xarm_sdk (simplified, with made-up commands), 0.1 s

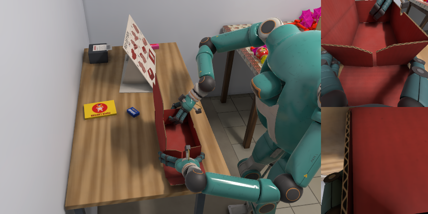R 502 -121 29, 69 7 -72, 1 99 11, 16, tips 0 -22 128, 12 13 127, -12 9 128. L 489 95 24, 2 -90 -44, -100 2 -8, 126, tips 0 86 138, 12 -86 137, -12 -83 141. Base. Camera 674 889 915, -10 -78 -62, -99 13 0
right.set_servo_cartesian([501.5, -121.4, 28.8, 171.6, 43.2, 173.4])
right.set_gripper_position(108)
right.move_thumb(0.0, -21.8, 128.2)
right.move_index(11.5, 13.4, 127.3)
right.move_middle(-11.5, 9.4, 128.1)
left.set_servo_cartesian([488.8, 94.6, 23.5, -169.8, -63.3, -100.0])
left.set_gripper_position(850)
left.move_thumb(0.0, 85.7, 138.4)
left.move_index(11.5, -86.4, 137.4)
left.move_middle(-11.5, -83.4, 140.7)
base.move(0.0, 0.0, 0.0)

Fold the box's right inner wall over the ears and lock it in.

right.set_servo_cartesian([501.2, -121.4, 24.9, 173.6, 43.1, 174.8])
right.set_gripper_position(99)
right.move_thumb(0.0, -21.0, 128.7)
right.move_index(11.5, 13.5, 127.2)
right.move_middle(-11.5, 8.4, 128.1)
left.set_servo_cartesian([488.0, 94.2, 22.0, -169.3, -63.1, -101.1])
left.move_thumb(0.0, 68.7, 145.4)
left.move_index(11.5, -74.0, 143.6)
left.move_middle(-11.5, -62.4, 147.7)
base.move(0.1, -0.1, 0.0)
